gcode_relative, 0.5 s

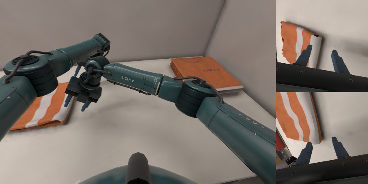R 432 250 872, -9 59 -80, 13 -79 -60, 53. L 626 285 875, -8 61 -79, 13 -78 -61, 53. Base. Head 0 43. Camera 112 0 1246, 73 0 -68, 0 -100 0

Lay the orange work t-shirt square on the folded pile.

T1 G91 G1 X-0.3 Y4.5 Z-2.9 A2.3 B0.3 C0.3 S52.8
T2 G91 G1 X-2.3 Y6.0 Z-2.7 A1.7 B1.0 C0.3 S52.7
